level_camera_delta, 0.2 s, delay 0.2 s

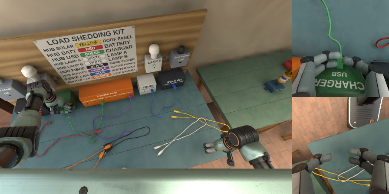R 338 739 147, 0 100 0, -100 0 0, 37, tips 0 -27 130, 12 26 131, -12 26 131. L -478 782 376, 7 100 -4, -97 6 -23, 7, tips 0 13 128, 12 -8 129, -12 -14 130. Base. Head 0 58. Camera 817, 0 85 52, 100 0 0

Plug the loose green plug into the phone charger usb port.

R500500500500500500499t500500500i500500500m500500500 L497496514501500501493t500482487i500515491m500516491 B499500500 E499499
